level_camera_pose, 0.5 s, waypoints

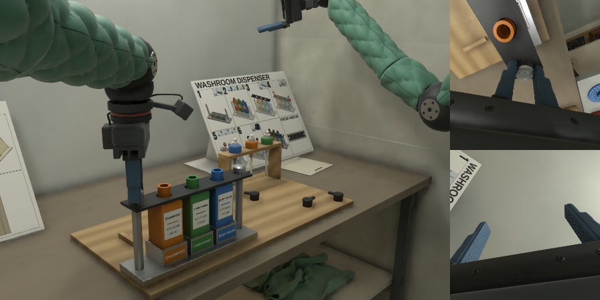R 99 -23 1393, -96 25 -9, -19 -88 -43, 110. L -147 275 707, 1 100 0, 9 0 -100, 25. Base. Camera 444, 0 28 96, 100 0 0
R525494598404525491481412457110 L463569427501600500509500400025 B500500500

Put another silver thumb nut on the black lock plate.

L463570427500600500443500418000
